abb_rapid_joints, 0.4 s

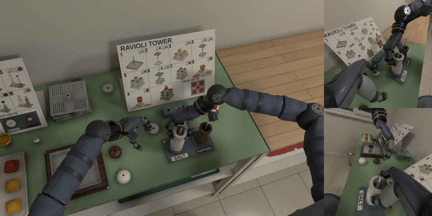R joints 82 33 -91 88 115 -51 -12, 514 -6 109, -35 20 -91, 46 89 1, 37, tips 15 19 125, 24 70 125, 6 71 125, -10 43 56, -22 42 50. L joints 86 53 -90 98 112 -49 4, 530 130 152, -29 -34 -89, -76 65 0, 65, tips 15 -6 125, 23 -86 126, 6 -86 125, -10 -40 66, -22 -39 59. Torso joints 708. Base. Camera 158 266 1015, 46 -24 -85, -35 -93 7
T_ROB_R: MoveAbsJ [82.2,32.7,-90.5,87.8,114.5,-51.3,-11.8], vmax, fine, tool0;
T_ROB_R: g_MoveTo 37.1;
T_ROB_R: Set_thumb [14.7,18.5,124.5];
T_ROB_R: Set_index [24.2,70.1,125.0];
T_ROB_R: Set_middle [5.9,71.1,125.4];
T_ROB_R: Set_ring [-10.0,43.3,55.6];
T_ROB_R: Set_little [-22.1,41.7,50.2];
T_ROB_L: MoveAbsJ [86.0,53.5,-89.6,98.1,111.8,-49.0,3.9], vmax, fine, tool0;
T_ROB_L: g_MoveTo 65.0;
T_ROB_L: Set_thumb [15.4,-6.3,124.7];
T_ROB_L: Set_index [23.3,-86.2,125.6];
T_ROB_L: Set_middle [6.1,-86.4,125.2];
T_ROB_L: Set_ring [-10.1,-39.9,65.9];
T_ROB_L: Set_little [-21.8,-38.8,59.4];
Set_torso [708.1];
Set_base [0.0,0.0,0.0];

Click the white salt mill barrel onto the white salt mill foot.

T_ROB_R: MoveAbsJ [81.6,32.6,-90.6,87.6,114.2,-51.0,-12.1], vmax, fine, tool0;
T_ROB_R: g_MoveTo 21.6;
T_ROB_R: Set_thumb [17.4,51.2,115.4];
T_ROB_R: Set_index [21.8,54.1,120.3];
T_ROB_R: Set_middle [5.7,54.7,119.5];
T_ROB_R: Set_ring [-10.3,42.6,55.9];
T_ROB_R: Set_little [-21.6,41.7,50.6];
T_ROB_L: g_MoveTo 65.1;
T_ROB_L: Set_thumb [15.2,-6.0,124.7];
T_ROB_L: Set_index [23.2,-86.3,125.6];
T_ROB_L: Set_middle [6.0,-86.6,125.2];
T_ROB_L: Set_ring [-10.2,-40.2,65.3];
T_ROB_L: Set_little [-21.3,-39.2,59.1];
